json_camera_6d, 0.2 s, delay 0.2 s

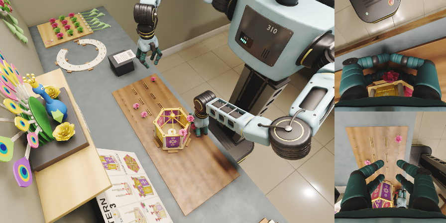R -81 -231 853, 0 56 83, 85 -44 30, 25, tips 19 -20 131, 19 21 131, -19 21 131, -19 -21 131. L 145 83 892, 0 56 83, 21 81 -54, 0, tips 19 6 109, 19 -8 109, -19 -15 109, -19 14 109. Base. Camera 789, 0 -56 -83
{"right": {"position": [-0.081, -0.231, 0.853], "rotation": [-0.527, -0.705, 0.475, 0.850, -0.437, 0.295], "gripper": 0.025, "thumb": [0.019, -0.020, 0.131], "index": [0.019, 0.021, 0.131], "middle": [-0.019, 0.021, 0.131], "ring": [-0.019, -0.021, 0.131]}, "left": {"position": [0.145, 0.083, 0.892], "rotation": [0.978, -0.173, 0.116, 0.208, 0.813, -0.543], "gripper": 0.000, "thumb": [0.019, 0.006, 0.109], "index": [0.019, -0.008, 0.109], "middle": [-0.019, -0.015, 0.109], "ring": [-0.019, 0.014, 0.109]}, "base": [0.000, 0.000, 0.000]}

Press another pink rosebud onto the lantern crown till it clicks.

{"right": {"position": [-0.081, -0.231, 0.853], "rotation": [-0.527, -0.705, 0.475, 0.850, -0.437, 0.295], "gripper": 0.025, "thumb": [0.019, -0.020, 0.131], "index": [0.019, 0.021, 0.131], "middle": [-0.019, 0.021, 0.132], "ring": [-0.019, -0.022, 0.132]}, "left": {"position": [0.145, 0.049, 0.840], "rotation": [0.978, -0.173, 0.117, 0.209, 0.814, -0.543], "gripper": 0.000, "thumb": [0.019, 0.005, 0.108], "index": [0.019, -0.005, 0.107], "middle": [-0.019, -0.011, 0.107], "ring": [-0.019, 0.011, 0.107]}, "base": [0.000, 0.000, 0.000]}
